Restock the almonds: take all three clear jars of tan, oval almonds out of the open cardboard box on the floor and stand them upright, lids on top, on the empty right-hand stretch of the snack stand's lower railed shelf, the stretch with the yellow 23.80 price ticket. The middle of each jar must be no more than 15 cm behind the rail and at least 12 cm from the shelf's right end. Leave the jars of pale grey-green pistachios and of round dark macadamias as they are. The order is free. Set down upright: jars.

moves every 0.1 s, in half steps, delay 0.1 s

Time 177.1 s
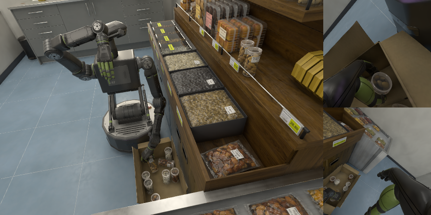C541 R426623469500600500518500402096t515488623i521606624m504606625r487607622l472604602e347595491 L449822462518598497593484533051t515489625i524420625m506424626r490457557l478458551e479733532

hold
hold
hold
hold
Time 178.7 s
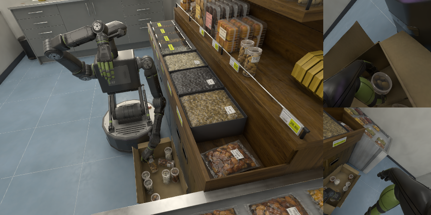C541 R426623469500600500518500402096t515488623i521606624m504606625r487607622l472604602e347595491 L449822462518598497593484533051t515489625i524420625m506424626r490457557l478458551e479733532

hold
hold
hold
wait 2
Lt500489499l501500501
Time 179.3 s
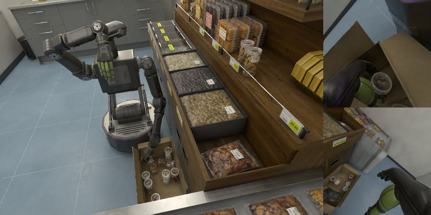C541 R426623469500600500518500402096t515488623i521606624m504606625r487607622l472604602e347595491 L449822462518598497593484533051t515489625i524420625m506424626r490457557l478458551e479733532

hold
hold
hold
hold
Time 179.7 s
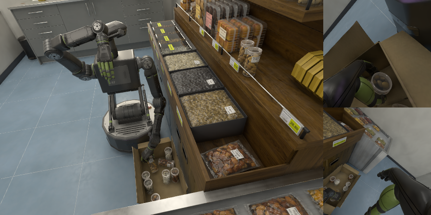C541 R426623469500600500518500402096t515488623i521606624m504606625r487607622l472604602e347595491 L449822462518598497593484533051t514489625i524420625m506424626r490457557l478458552e479733532

hold
hold
hold
hold
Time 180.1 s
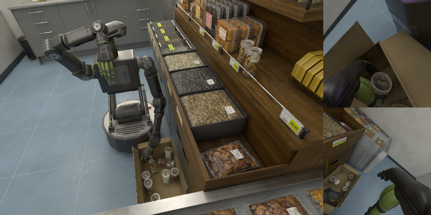C541 R426623469500600500518500402096t515488623i521606624m504606625r487607622l472604602e347595491 L449822462518598497593484533051t514489625i524420625m506424626r490457557l478458552e479733532

hold
hold
hold
hold
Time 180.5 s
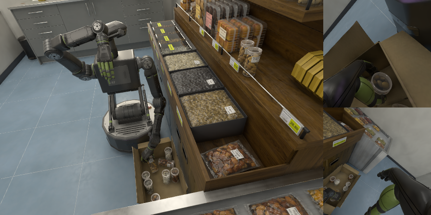C541 R426623469500600500518500402096t515488623i521606624m504606625r487607622l472604602e347595491 L449822462518598497593484533051t514489625i524420625m506424626r490457557l478458552e479733532

hold
hold
hold
hold
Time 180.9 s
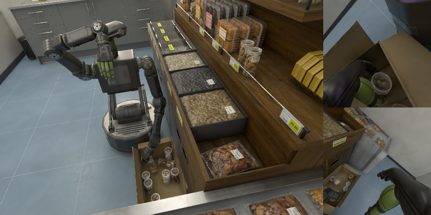C541 R426623469500600500518500402096t515488623i521606624m504606625r487607622l472604602e347595491 L449822462518598497593484533051t514489625i524420625m506424626r490457557l478458552e479733532

hold
hold
hold
hold
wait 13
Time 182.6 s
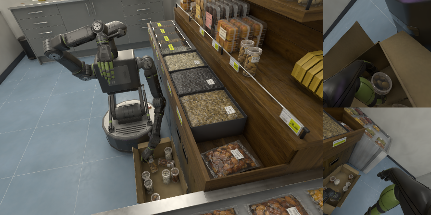C541 R426623469500600500518500402096t515488623i521606624m504606625r487607622l472604602e347595491 L449822462518598497593484533051t514489625i524420625m506424626r490457557l478458552e479733532

hold
hold
hold
hold
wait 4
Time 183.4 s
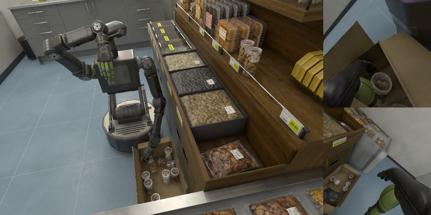C541 R426623469500600500518500402096t515488623i521606624m504606625r487607622l472604602e347595491 L449822462518598497593484533051t514489625i524420625m506424626r490457557l478458552e479733532

hold
hold
hold
hold
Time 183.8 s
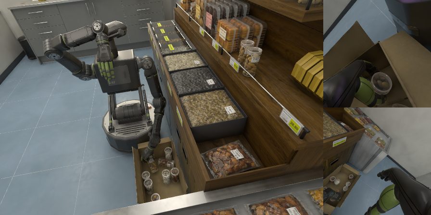C541 R426623469500600500518500402096t515488623i521606624m504606625r487607622l472604602e347595491 L449822462518598497593484533051t514489625i524420625m506424626r490457557l478458552e479733532

hold
hold
hold
hold
hold
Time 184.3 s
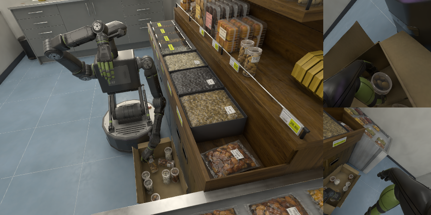C541 R426623469500600500518500402096t515488623i521606624m504606625r487607622l472604602e347595491 L449822462518598497593484533051t514489625i524420625m506424626r490457557l478458552e479733532

hold
hold
Lt502485498m500506498r500500501
Lt502477497i499512499m500510497
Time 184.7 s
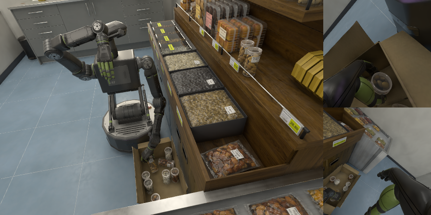C541 R426623469500600500518500402096t515488623i521606624m504606625r487607622l472604602e347595491 L449822462518598497593484533051t514489625i524420625m506424626r490457557l478458552e479733532

L501492498504500502500t503469494i499516498m500514496
L502488496508500501500r500500499l500500499
L503484493513498501500i498517497
L501480492518498503500
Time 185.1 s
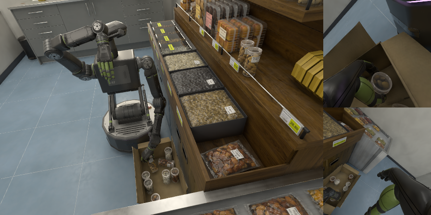C541 R426623469500600500518500402096t515488623i521606624m504606625r487607622l472604602e347595491 L449821462517598500593484533050t515487624i525420626m506424626r490457558l478458552e479733531

L501480492520500504500
L503482493522500505500
L501484492522500505500
L501488492520500504500
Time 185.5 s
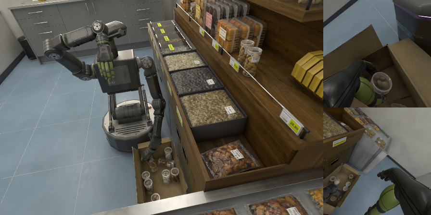C541 R426623469500600500518500402096t515488623i521606624m504606625r487607622l472604602e347595491 L450817461514598515593482530050t515487625i525421626m506425626r490457557l478458551e478730522

L500492494518500503500
L499492497514500502500
hold
hold
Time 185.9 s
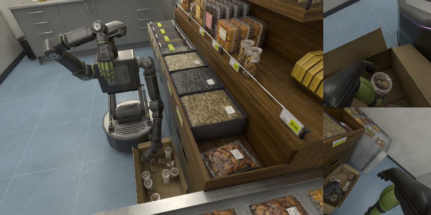C541 R426623469500600500518500402096t515488623i521606624m504606625r487607622l472604602e347595491 L450816461512595529594480527050t515487625i525421626m506425626r490457557l478458551e474724512

L503498499500500500500
hold
hold
hold
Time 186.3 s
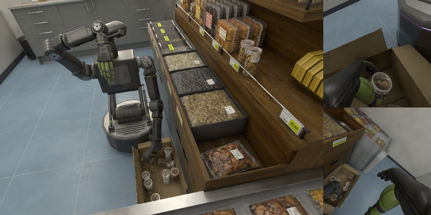C541 R426623469500600500518500402096t515488623i521606624m504606625r487607622l472604602e347595491 L450816460512595529594480527050t515487625i525421626m506425626r490457557l478458551e474724511

hold
R499494502 L499496502
R499488502e500490500 L500488500e499492502
R499482502e500482500 L500482500e496480498
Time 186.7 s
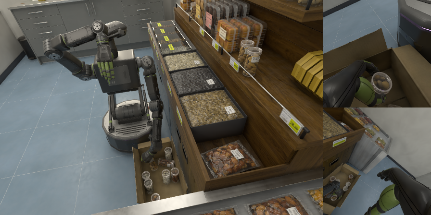C541 R426623469500600500518500402096t515488623i521606624m504606625r487607622l472604602e347595491 L450815461512595529594480527050t515487625i525421626m506425626r490457557l478458551e474724512

R500476500e500476500 L499474497e497474497
R500472500e500472500 L500470500e500470500
R499464502e500466500 L500462500e500464500
R499458502e500460500 L500458500e502460501
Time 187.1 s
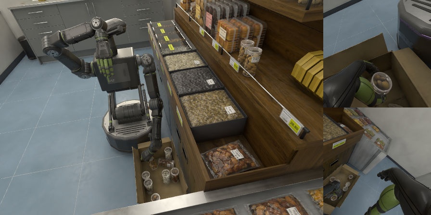C541 R426618469500600500518500402096t515488623i521606624m504606625r487607622l472604602e347590491 L450811460512595529594480527050t515487625i525421626m506425626r490457557l478458551e474719512

R500454500e500458500 L498452499e504462506
R500448500e503458503 L500446500e508466512
R499450502e501458503 L499450502e505464509
R499454502e500458500 L499456502e501460503
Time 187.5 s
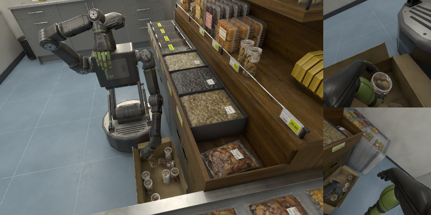C541 R426608469500600500518500402096t515488623i521606624m504606625r487607622l472604602e347581492 L450800460512595529594480527050t515487625i525421626m506425626r490457557l478458551e475711513

R497458501e498460499 L500458500e499458497
R498460499e500460500 L500458500e499458497
R500460500e500460500 L498458499e500458500
R499458502e500458500 L498456499e500460500
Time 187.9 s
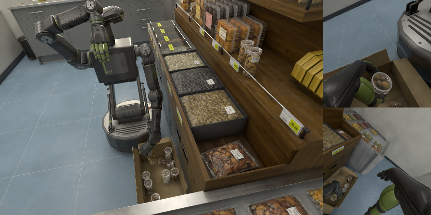C541 R426597469500600500518500402096t515488623i521606624m504606625r487607622l472604602e347569492 L450790460512595529594480527050t515487625i525421626m506425626r490457557l478458551e475700513

R499460502e500460500 L500458500e500460500
R499458502e500460500 L499458502e502460501
R499458502e500460500 L499458502e500460500
R499456502e500458500 L500456500e500460500
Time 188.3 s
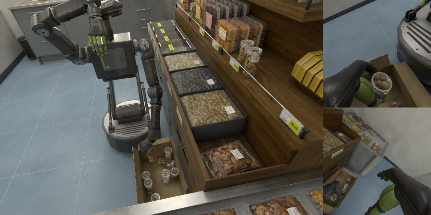C541 R426588469500600500518500402096t515488623i521606624m504606625r487607622l472604602e347560492 L450781461512595529594480527050t515487625i525421626m506425626r490457557l478458551e475691513

R499458502e500460500 L500458500e498460499
R499460502e500460500 L500458500e498460499
R499460502e500460500 L500458500e499458497
R499456502e500460500 L500456500e502460501
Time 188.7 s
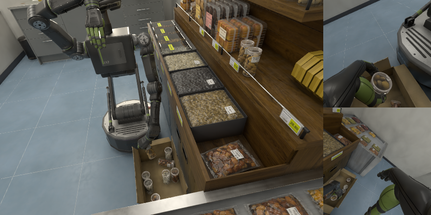C541 R426581469500600500518500402096t515488623i521606624m504606625r487607622l472604602e347554492 L450773460512595529594480527050t515487625i525421626m506425626r490457557l478458551e475684513

R499456502e500460500 L500456500e502460501
R499460502e500460500 L499458502e500460500
R499460502e498460499 L500458500e498458499
R497456501e500460500 L500456500e500460500
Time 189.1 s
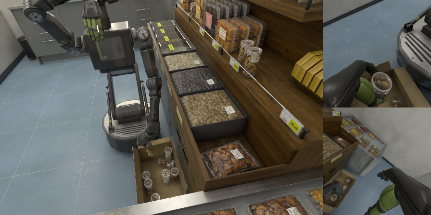C541 R426571469500600500518500402096t515488623i521606624m504606625r487607622l472604602e347542492 L450763460512595529594480527050t515487625i525421626m506425626r490457557l478458551e475673513

R497456501e500460500 L500456500e502460501
R499458502e500460500 L499458502e500460500
R499458502e500460500 L499456502e500460500
R499458502e500460500 L500458500e498458499
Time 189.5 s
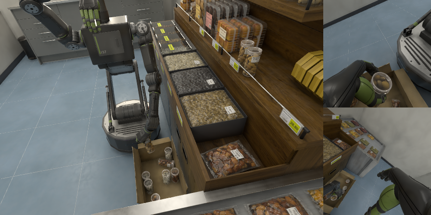C541 R426561469500600500518500402096t515488623i521606624m504606625r487607622l472604602e347533492 L450754460512595529594480527050t515487625i525421626m506425626r490457557l478458551e475664513

R499458502e500460500 L500458500e500460500
R498460504e500460500 L498458499e500460500
R498458504e500460500 L499456502e502460501
R498458504e500460500 L499456502e500460500
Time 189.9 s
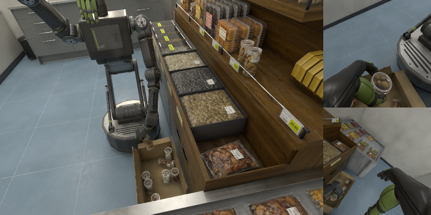C541 R426554469500600500518500402096t515488623i521606624m504606625r487607622l472604602e347527492 L450746460512595529594480527050t515487625i525421626m506425626r490457557l478458551e475657513

R499458502e500460500 L500458500e498458499
R499458502e500460500 L500458500e499458497
R499458502e500460500 L500456500e500460500
R498456504e500458500 L499456502e502460501
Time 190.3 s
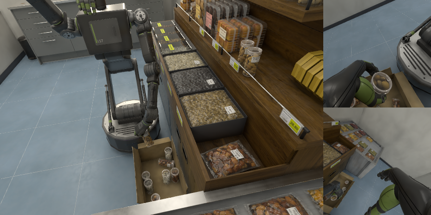C541 R426545469500600500518500402096t515488623i521606624m504606625r487607622l472604602e347518492 L450737460512595529594480527050t515487625i525421626m506425626r490457557l478458551e475648513

R498456504e500458500 L499458502e500458500
R498458504e500460500 L500456500e498458499
R499458502e500460500 L498454499e500458500
R499458502e500460500 L499458502e500458500
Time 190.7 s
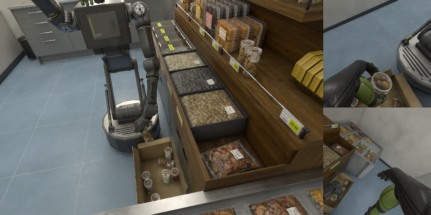C541 R426536469500600500518500402096t515488623i521606624m504606625r487607622l472604602e347509492 L450728460512595529594480527050t515487625i525421626m506425626r490457557l478458551e475639513

R499460502e500460500 L501460503e499458497
R498464504e499460497 L499462502e494456493
R498468504e497462497 L498468499e490452487
R499476502e499472497 L500476500e493466491
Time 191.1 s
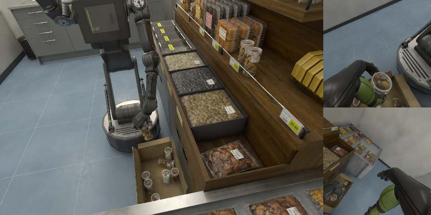C541 R426527469500600500518500402096t515488623i521606624m504606625r487607622l472604602e347499492 L450719460512595529594480527050t515487625i525421626m506425626r490457557l478458551e474629513

R497484501e499484497 L500480500e499482497
R498490504e500494500 L499488502e502492501
R498492504
hold
